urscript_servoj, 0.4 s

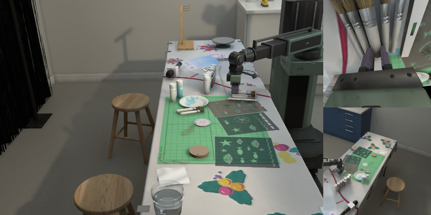R joints 54 99 99 0 -90 43, 399 -485 772, 1 0 -100, 99 -13 1, 19. Torso joints 485. Base. Camera 2231 -740 1551, -90 -8 -43, -6 100 -5
servoj([0.9494, 0.099, 0.099, 0.0057, -1.5694, 0.7481])
rq_move(202)
set_torso([0.485])
set_base([0.000, 0.000, 0.0000])

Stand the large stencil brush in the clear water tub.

servoj([0.9484, 0.098, 0.098, 0.0051, -1.5691, 0.7492])
rq_move(208)
set_torso([0.511])
